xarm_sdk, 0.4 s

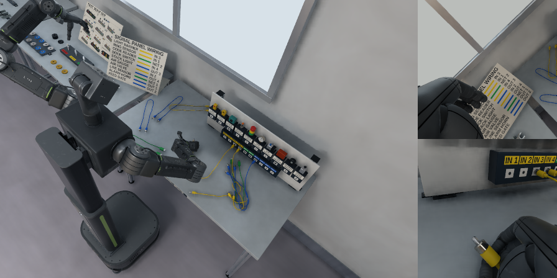R 558 -113 0, 41 42 -81, 71 -70 0, 0, tips 14 33 90, 16 42 91, 5 38 53, -8 36 47, -18 35 43. L 289 445 587, 0 0 -100, -100 0 0, 81, tips 13 10 103, 18 -89 104, 3 -90 105, -11 -90 102, -24 -88 86. Base. Camera -246 -717 1390, 52 32 -79, 65 -75 13
right.set_servo_cartesian([558.1, -112.8, -0.1, 179.8, -36.2, 45.7])
right.set_gripper_position(0)
right.move_thumb(13.9, 33.4, 90.5)
right.move_index(16.1, 41.5, 91.4)
right.move_middle(5.2, 37.8, 52.8)
right.move_ring(-8.2, 36.3, 47.2)
right.move_little(-18.3, 35.4, 43.0)
left.set_servo_cartesian([289.3, 444.9, 587.0, 179.9, -0.1, -90.0])
left.set_gripper_position(850)
left.move_thumb(12.6, 10.4, 103.3)
left.move_index(17.7, -89.0, 104.2)
left.move_middle(3.3, -89.5, 105.2)
left.move_ring(-10.5, -90.1, 102.1)
left.move_little(-23.7, -87.9, 85.7)
base.move(0.0, 0.0, 0.0)

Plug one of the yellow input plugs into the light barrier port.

right.set_servo_cartesian([558.1, -112.8, 0.0, 179.9, -36.2, 45.6])
right.set_gripper_position(58)
right.move_thumb(13.9, 23.4, 91.4)
right.move_index(14.1, 54.7, 91.4)
right.move_middle(5.2, 35.8, 58.9)
right.move_ring(-8.2, 35.1, 51.4)
right.move_little(-17.3, 33.1, 48.1)
left.set_servo_cartesian([289.2, 444.7, 587.1, 179.9, -0.1, -90.0])
